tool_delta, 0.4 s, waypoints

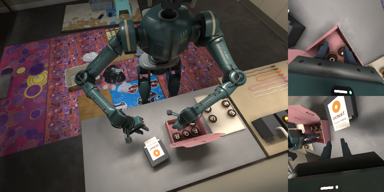R -16 785 203, 57 82 -6, -79 52 -33, 30. L 183 850 263, -13 99 9, 57 -1 82, 48. Base. Camera 946, -2 88 48, 100 2 0

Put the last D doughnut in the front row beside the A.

R500500500 L441638486501500490519 B500500500
